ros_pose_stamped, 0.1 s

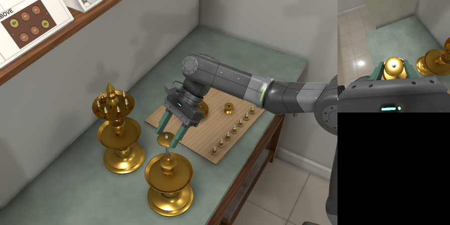R 609 -76 1118, 35 54 -77, 84 -54 0, 55. Base. Camera 346 550 1912, 26 -65 -72, -94 -34 -4
pose: {position: {x: 0.6093, y: -0.0764, z: 1.1177}, orientation: {x: -0.825, y: -0.450, z: -0.300, w: 0.164}}
gripper: {position: 0.0551}
base: {forward: 0.0000, left: 0.0000, turn_left: 0.000}

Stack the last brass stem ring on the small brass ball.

pose: {position: {x: 0.6091, y: -0.0764, z: 1.0793}, orientation: {x: -0.825, y: -0.450, z: -0.300, w: 0.164}}
gripper: {position: 0.0451}
base: {forward: 0.0000, left: -0.0001, turn_left: 0.000}
